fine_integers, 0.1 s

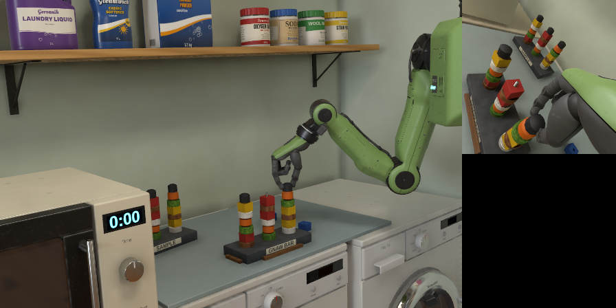R 473 -189 180, 0 0 -100, 99 -15 0, 6, tips 1 31 123, 24 60 125, 6 44 70, -10 41 62. Base. Camera 587 1205 508, 3 -99 -17, -100 -2 -5
47288,-18872,17996,-23819,-20445,-22,572,137,3099,12304,2374,5959,12526,627,4384,6993,-1028,4123,6205,0,0,0

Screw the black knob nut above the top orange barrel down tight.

47222,-19027,18077,-23884,-20386,3,0,1980,4635,11831,1839,4449,11875,627,4384,7090,-1028,4126,6258,0,1,-2
